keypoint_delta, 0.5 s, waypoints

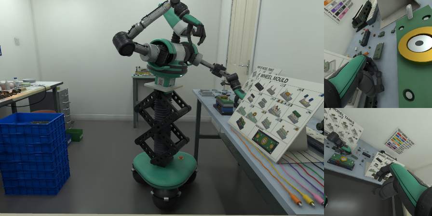R 167 -39 1137, 1 100 0, 97 -1 -25, 24, tips 15 27 125, 23 66 126, 6 67 125, -10 40 66, -21 39 59. L 512 365 1328, 1 100 0, -51 0 86, 11, tips 17 -27 107, 18 -62 108, 6 -44 74, -10 -40 66, -21 -39 59. Base. Camera 1164, 0 26 97, 100 -2 0

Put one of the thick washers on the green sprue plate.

R500500500505500499496500501t500500500i500500500m500499500r500500500l500500500 L500501500505500491494500509t501496498i501504499m500500494r500500495l501500495 B500500500
